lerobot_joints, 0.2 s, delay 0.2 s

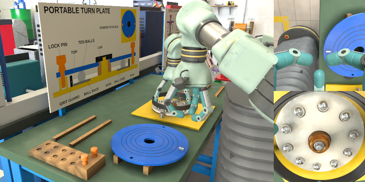R joints 94 31 -91 115 -121 108 16, 433 -107 61, 0 1 -100, -84 -54 0, 142, tips 0 -79 146, 74 43 144, -74 43 144. L joints 106 69 -80 129 -118 132 31, 339 325 169, 0 -1 -100, 96 28 -1, 24, tips 0 20 132, 17 -10 132, -17 -10 133. Torso joints 291. Base. Camera 318 903 424, 26 -92 -31, -96 -27 1
{"right_j1.pos": 94.3, "right_j2.pos": 31.5, "right_j3.pos": -91.1, "right_j4.pos": 114.7, "right_j5.pos": -120.8, "right_j6.pos": 108.3, "right_j7.pos": 15.8, "right_grip.pos": 100, "right_thumb_x.pos": 0.0, "right_thumb_y.pos": -79.3, "right_thumb_z.pos": 146.5, "right_index_x.pos": 74.2, "right_index_y.pos": 42.8, "right_index_z.pos": 144.5, "right_middle_x.pos": -74.3, "right_middle_y.pos": 43.0, "right_middle_z.pos": 144.4, "left_j1.pos": 106.1, "left_j2.pos": 69.5, "left_j3.pos": -80.4, "left_j4.pos": 129.0, "left_j5.pos": -118.0, "left_j6.pos": 132.5, "left_j7.pos": 30.7, "left_grip.pos": 17, "left_thumb_x.pos": 0.0, "left_thumb_y.pos": 19.7, "left_thumb_z.pos": 132.1, "left_index_x.pos": 17.1, "left_index_y.pos": -9.7, "left_index_z.pos": 132.4, "left_middle_x.pos": -17.3, "left_middle_y.pos": -10.2, "left_middle_z.pos": 132.5, "t1.pos": 291.3, "forward.pos": 0.0, "left.pos": 0.0, "turn_left.pos": 0.0}

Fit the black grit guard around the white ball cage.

{"right_j1.pos": 93.2, "right_j2.pos": 31.1, "right_j3.pos": -91.7, "right_j4.pos": 113.9, "right_j5.pos": -121.7, "right_j6.pos": 107.4, "right_j7.pos": 15.8, "right_grip.pos": 100, "right_thumb_x.pos": 0.0, "right_thumb_y.pos": -83.6, "right_thumb_z.pos": 145.1, "right_index_x.pos": 85.1, "right_index_y.pos": 45.9, "right_index_z.pos": 138.8, "right_middle_x.pos": -87.1, "right_middle_y.pos": 48.4, "right_middle_z.pos": 136.5, "left_j1.pos": 106.1, "left_j2.pos": 69.5, "left_j3.pos": -80.4, "left_j4.pos": 129.0, "left_j5.pos": -118.0, "left_j6.pos": 132.5, "left_j7.pos": 30.7, "left_grip.pos": 16, "left_thumb_x.pos": 0.0, "left_thumb_y.pos": 19.7, "left_thumb_z.pos": 132.1, "left_index_x.pos": 17.2, "left_index_y.pos": -9.9, "left_index_z.pos": 132.3, "left_middle_x.pos": -17.3, "left_middle_y.pos": -10.3, "left_middle_z.pos": 132.5, "t1.pos": 291.3, "forward.pos": 0.0, "left.pos": -0.2, "turn_left.pos": 0.0}
